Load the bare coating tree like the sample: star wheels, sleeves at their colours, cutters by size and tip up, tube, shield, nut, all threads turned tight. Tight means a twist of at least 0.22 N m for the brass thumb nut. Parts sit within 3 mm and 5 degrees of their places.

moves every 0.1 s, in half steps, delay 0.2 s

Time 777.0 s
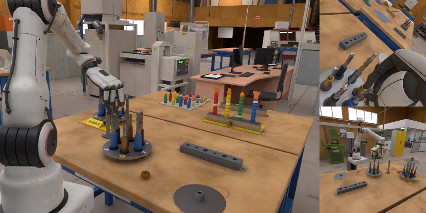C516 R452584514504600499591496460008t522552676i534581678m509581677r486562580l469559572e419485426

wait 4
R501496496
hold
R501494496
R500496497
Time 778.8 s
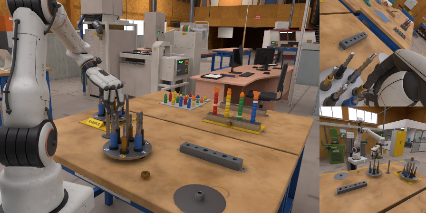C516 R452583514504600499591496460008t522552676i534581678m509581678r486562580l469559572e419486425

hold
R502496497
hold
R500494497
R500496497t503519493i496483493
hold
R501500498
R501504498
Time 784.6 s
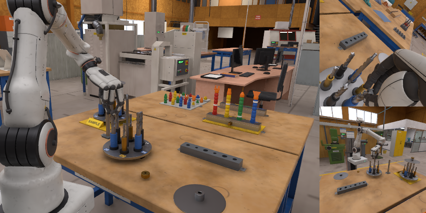C516 R452583514504600498591496460008t522551676i534581678m509580677r486562580l469559572e419486426

hold
R504496498
R502498497
R502500497
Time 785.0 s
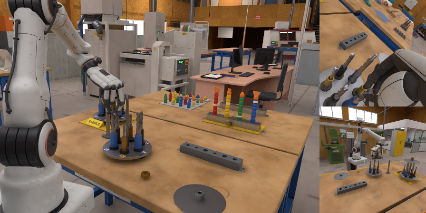C516 R452583514504600498591496460008t522551676i534581678m509580677r486562580l469559572e419486426

R500502497
hold
hold
R501502498
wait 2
R501500498
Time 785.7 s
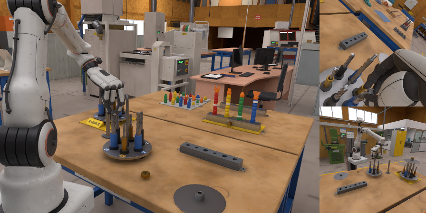C516 R453584514504600499591496460008t522551676i534581678m509580677r486562580l469559572e419486426

R500500497
R501498496
R501496496
hold
R501494496
hold
R501498496
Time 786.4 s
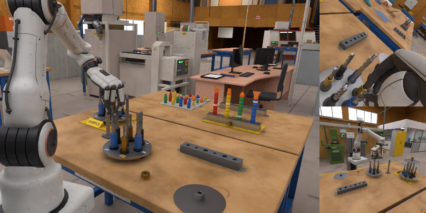C516 R453584514504600498591496460008t522551676i534581678m509580677r486562580l469559572e419486426

R501500496
R501502496
R501502498
R501500498
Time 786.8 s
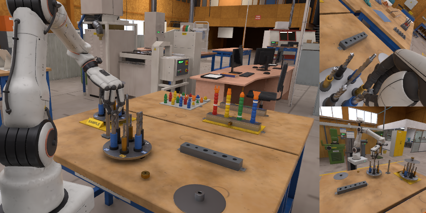C516 R453584513504600499592496460008t522551676i534581678m509580677r486562580l469559572e419485425

R498498496
R498498493
R499496494
R500494497
R498496499
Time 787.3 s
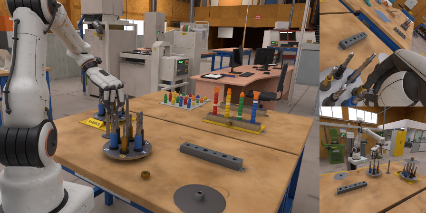C516 R452583513504600499592496460008t522551676i534581678m509580677r486562580l469559572e419485425

R498494499
hold
R500496497
R500498497
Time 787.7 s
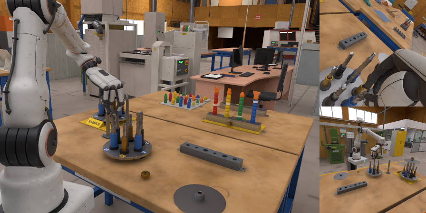C516 R452583513504600499591496460008t522551676i534581678m509580677r486562580l469559572e419485425

R500502497
hold
R500502497
R501502496
R500500497
R498498499
R497498500
R499496502
hold
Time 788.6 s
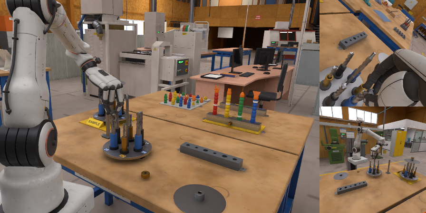C516 R452583513504600499591496460008t522551676i534581678m509580677r486562580l469559572e418485425

hold
R502492501
R502496501
R503498500
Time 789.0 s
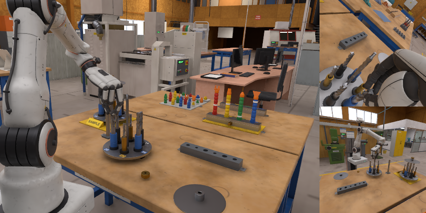C516 R451583514504600498591496460008t522551676i534581678m509580677r486562580l469559572e418486425

R502500497
R500502497
hold
R500500497
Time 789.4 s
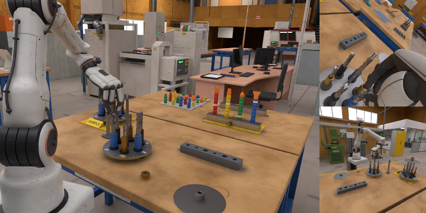C516 R452583514504600498591496460008t522551676i534581678m509580677r486562580l469559572e418486426

R501498498
R500498500
R500496500
R503494502
R504496501
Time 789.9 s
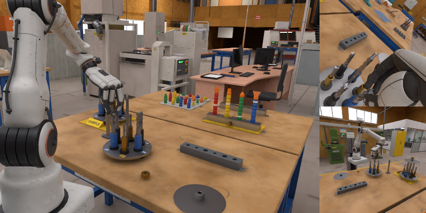C516 R452583514504600498591496460008t522551676i534581678m509580677r486562580l469559572e418486426

hold
R501498496
R500500497
hold
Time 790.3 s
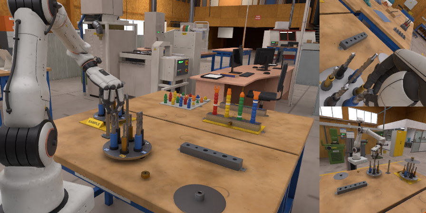C516 R452583514504600498591496460008t522551676i534581678m509580677r486562580l469559572e419486426

R501500498
R503498500
R503496500t502519494i496484494
hold
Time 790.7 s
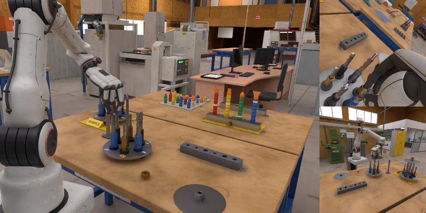C516 R452583514504600498591496460008t522551676i534581678m509580677r486562580l469559572e419486426

R504494498
R505494497
R504496495
R501500496
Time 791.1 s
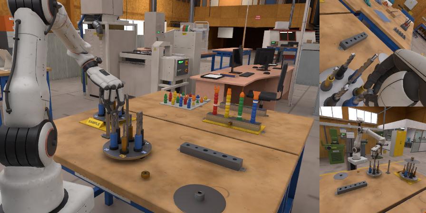C516 R453583514504600498591496460009t522551676i534581678m509580677r486562580l469559572e419486426

R501502498
hold
R498502499
R500500497
R502498497
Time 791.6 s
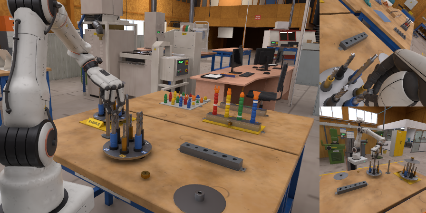C516 R453583514504600499591496460008t522551676i534581678m509580677r486562580l469559572e419486426

hold
R501494496
R502494494
hold
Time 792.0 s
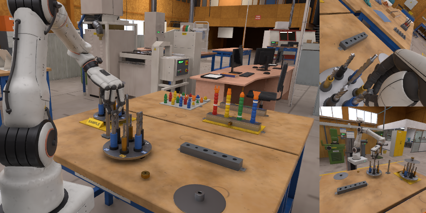C516 R453583514504600498591496460008t522551676i534581678m509580677r486562580l469559572e419486426

R502492497
R501494496
R501498496
R501500498
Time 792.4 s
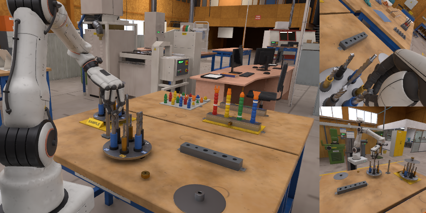C516 R453583514503600498592496460008t522551676i534581678m509580677r486562580l469559572e419485425

R501502498
hold
R501502496
R502500494
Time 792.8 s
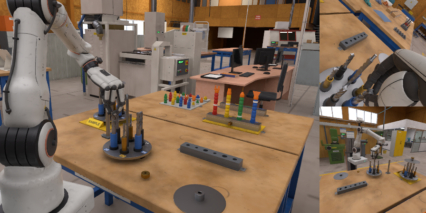C516 R453583514503600499592496460008t522551676i534581678m509580677r486562580l469559572e419485425

R501498493
R499498494
R498496496
R499496494
R500496497
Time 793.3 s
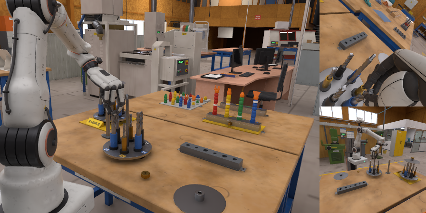C516 R453583513503600499592496460008t522551676i534581678m509580677r486562580l469559572e419485425

R500494497
R497494498
R500496497
R501498498
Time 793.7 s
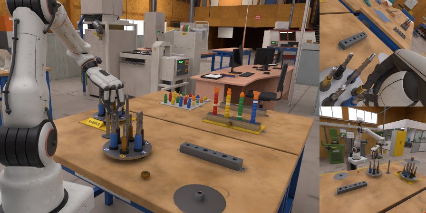C516 R453583513504600499591496460008t522551676i534581678m509580677r486562580l469559572e419485425

R501500498
R500502497
R501502496
hold
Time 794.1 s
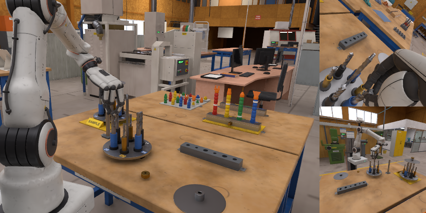C516 R452583513504600499591496460008t522551676i534581678m509580677r486562580l469559572e419485425

R499498494
R497498495
R497498498
R497496500
hold
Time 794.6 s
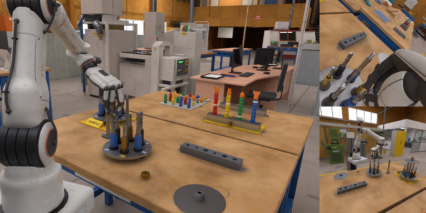C516 R452583512504600499592496460008t522551676i534581678m509580677r486562580l469559572e419485424

R501496498
R501492498
R498494499
R498498499
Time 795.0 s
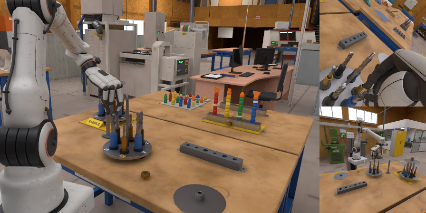C516 R452583513504600499591496460009t522551676i534581678m509580677r486562580l469559572e418485425

R500502497
R501502496
hold
R501502498
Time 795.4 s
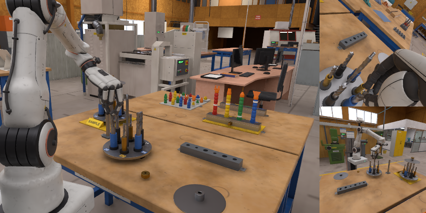C516 R451583513504600499591496460009t522551676i534581678m509580677r486562580l469559572e418485425

R500500500t501519494
R498498499
hold
R499496502
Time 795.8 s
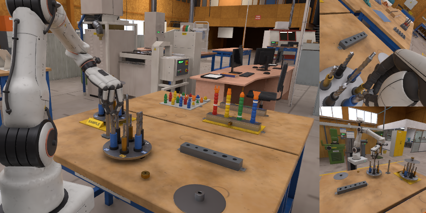C516 R451583513504600499591496460008t522551676i534581678m509580677r486562580l469559572e418485425

hold
hold
R503492500
R503494502
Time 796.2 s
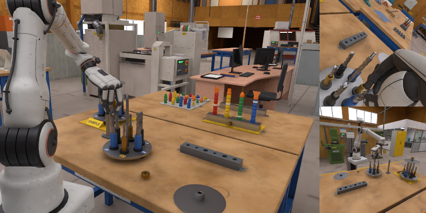C516 R451583514504600498591496460009t522551676i534581678m509580677r486562580l469559572e418486425

R502498501
R501502498
R501502496
hold
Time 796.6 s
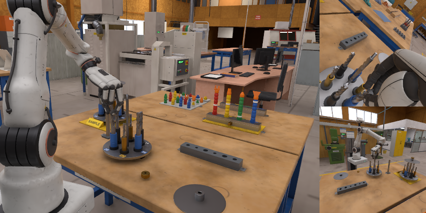C516 R451583514504600498591496460009t522551676i534581678m509580677r486562580l469559572e418486426

R498500496
R498498499
R502498501
R502498501
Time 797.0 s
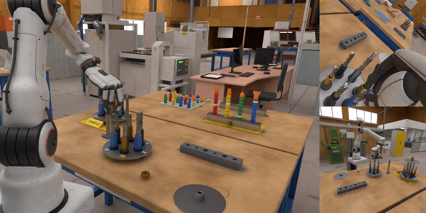C516 R451583514504600499591496460009t522551676i534580678m509580677r486562580l469559572e418486426

hold
hold
R502500497
R504504495
R504508495
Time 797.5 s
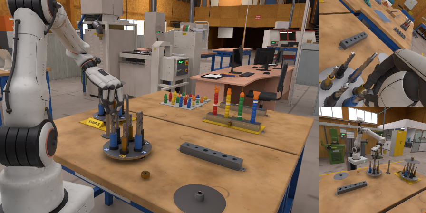C516 R451583514504600498591496460009t522551676i534580678m509580677r486562580l469559572e418486426

R500496497
R500496497
hold
hold
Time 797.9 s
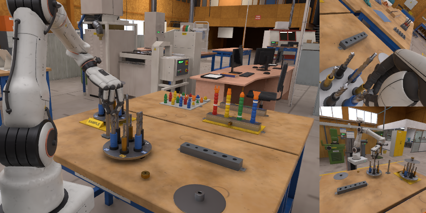C516 R452583514504600498591496460009t522551676i534580678m509580677r486562580l469559572e418486426

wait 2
R501496496
R501494496
R501494496
hold
R502496497
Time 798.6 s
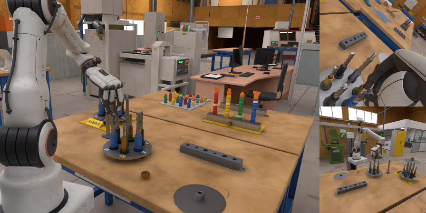C516 R452583514504600498591496460009t522551676i534581678m509580677r486562580l469559572e419486425

R502500497
R501504498
R500508497
R500512497
R500496497
hold
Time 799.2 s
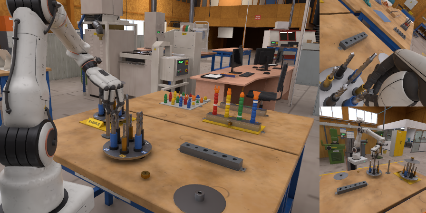C516 R452584514504600499591496460008t522551676i534580678m509580677r486562580l469559572e419485425

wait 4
R500496497
R500494497
hold
R501496498
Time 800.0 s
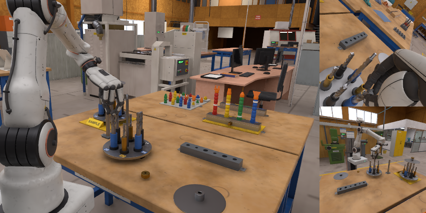C516 R452583514504600498591496460009t522551676i534580678m509580677r486562580l469559572e419486425

R501498498
R501502498
R500506497
R500510497
R500514497
R500496497
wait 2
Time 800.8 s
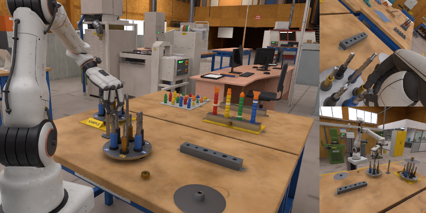C516 R452584514504600499591496460008t522551676i534580678m509580677r486562580l469559572e419485426

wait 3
Rt501511497i498492497m500496499
Rt500501500i500499500m500499500
Rt500499500i500501500m500501500
R500494497t500499500i500501500m500502500
R500478497t500498499i499502499m500502499
R498460499t500498499i499502499m500502499
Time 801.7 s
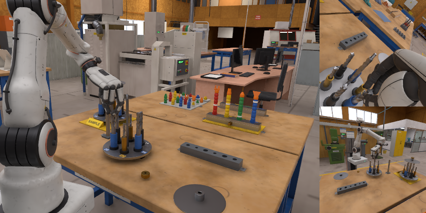C516 R452583514504600499591496460011t522549677i534581678m509580678r486562580l469559572e419486426

R493452502t500493500i500508500m500509500r500499502l500499502
R484452510t500488501i500513501m500514501r500497508l501497507
R467448532499498502500i500512501m500512501r500498505l501498505
R452448557500494503500t500494500m500507500r500498508l502497505
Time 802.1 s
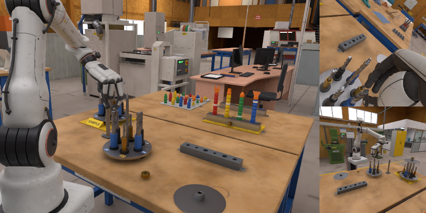C516 R451577514504600499591496460016t522547676i533584677m509583677r486561580l469559572e418485424

R454466583500486503500r500498507l501498504
R464488602500480503500l501498504
R474512612502478504500r500500503
R482528612503476505500r500500502l500500502
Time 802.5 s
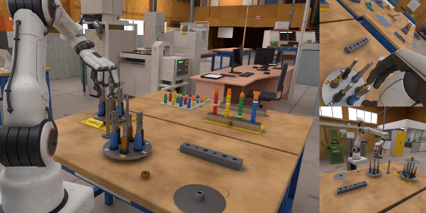C516 R443566523503600499593497463041t522536677i534598679m509597678r486558589l470555579e416488431

R491540608503480502500l500501502
R496542602504484501500
R500538580504490501500
R505526555504494501500
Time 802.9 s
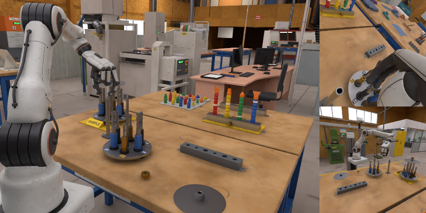C516 R438571550501600498598499480041t521535677i534598679m509598678r486557594l470554583e414498450

R504510527
hold
hold
hold
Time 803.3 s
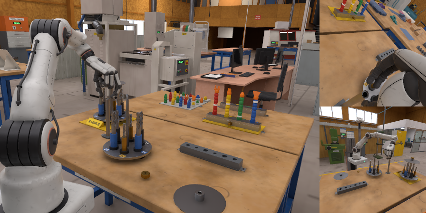C516 R438577563501600499599499484041t522535677i534598679m509598678r486557594l470555584e413507461

R503506500502500501500t500503500i500495499m500498500
R502514501t500505500i500493499m500496500
R500526500m500496500
R501534498t500504500i500496500m500496500
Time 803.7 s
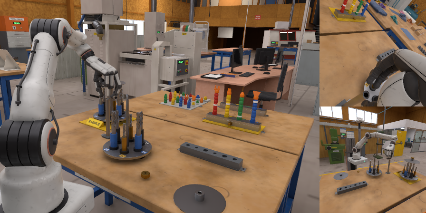C516 R438578563500600500599500485040t522536677i534597678m509597678r486557594l470555584e413506460

R502530497t500504500i500496500m500496500
R502518497t500504500i500496500m500496500
R500506497t499504500i500496500m500496500
Rt499504500i500496500m500496500
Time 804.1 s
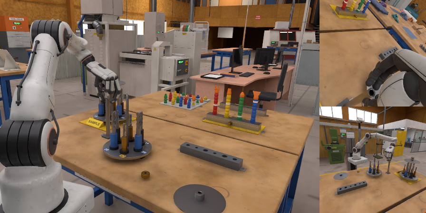C516 R438584564500600500599500485029t522541677i534590678m509593678r486557594l470555584e413507461

Rt500504500i500496500m500496500
Rt500504500i500496500m500496500
Rt500505500i500496500m500495500
Rt500499500i500496500m500495500
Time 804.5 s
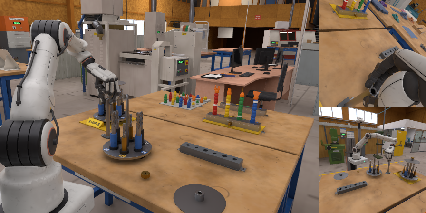C516 R438585564500600500599500485018t521547677i534584678m509587678r486557594l470555584e413507461

Rt500502500i500499500m500499500
Rt501511497i499497499m500498498r500500498l501501499
Rt502520494i498494498m499494497r500500496l501501496
Rt502523492i498490496m499490495r500500496
